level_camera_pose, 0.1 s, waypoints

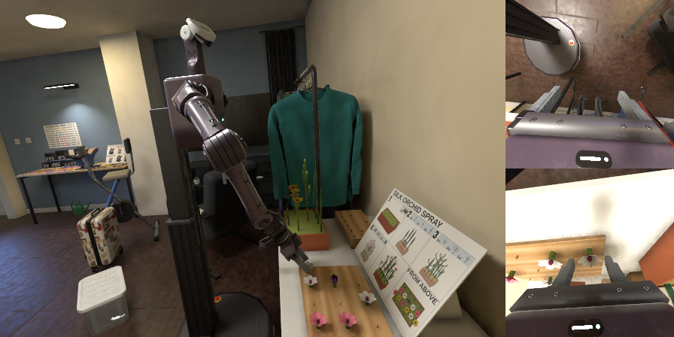R 135 566 787, 57 82 -5, 10 0 100, 58. L -203 404 1444, 0 100 0, 4 0 100, 110. Base. Camera 614, -2 24 97, 99 10 0
R534641447557582495510500600058 L449601611500600500504500600110 B500500500

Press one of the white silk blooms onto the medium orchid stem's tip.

R536644447557582495509500600058
